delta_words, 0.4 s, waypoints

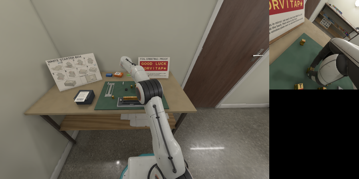R 77 543 718, 7 100 1, 100 -7 7, 0, tips 21 50 176, 23 80 177, 9 63 98, -14 57 88, -30 57 79. Base. Head -3 40. Camera 590, 0 64 77, 100 0 0

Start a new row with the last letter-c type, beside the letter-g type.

R left 1 up 38 near 4 ccw 2t501513496i502488496m500500494r500502494l500501496 B500500500
